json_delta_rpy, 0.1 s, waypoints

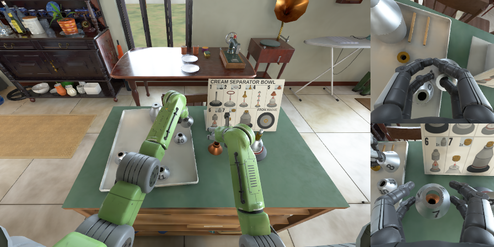R 599 -170 130, 71 3 -70, 4 -100 0, 70, tips 19 -43 147, 18 42 147, -18 46 147, -18 -45 147. L 735 25 94, 50 -6 -86, 21 -96 18, 0, tips 18 6 144, 18 -5 144, -18 -7 144, -18 7 145. Base. Camera 113 -1 693, 70 0 -72, 0 -100 0

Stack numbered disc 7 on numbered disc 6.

{"right": {"position": {"x": -0.1, "y": -30.0, "z": 60.0}, "rotation": {"roll": 0.2, "pitch": 0.2, "yaw": 0.2}, "thumb": {"thumb_x": 0.0, "thumb_y": -1.3, "thumb_z": 0.0}, "index": {"index_x": 0.0, "index_y": 0.4, "index_z": 0.0}, "middle": {"middle_x": 0.0, "middle_y": -10.5, "middle_z": -1.0}, "ring": {"ring_x": 0.0, "ring_y": 9.4, "ring_z": -1.0}}, "left": {"position": {"x": -20.2, "y": -39.9, "z": 0.0}, "rotation": {"roll": 2.3, "pitch": 2.3, "yaw": -9.0}, "grip": 0.01, "thumb": {"thumb_x": 0.0, "thumb_y": 1.2, "thumb_z": 0.5}, "index": {"index_x": 0.0, "index_y": -1.1, "index_z": 0.6}, "middle": {"middle_x": 0.0, "middle_y": -0.3, "middle_z": 0.8}, "ring": {"ring_x": 0.0, "ring_y": -1.2, "ring_z": -0.2}}, "base": {"forward": 0.1, "left": -0.4, "turn_left": 0.0}}
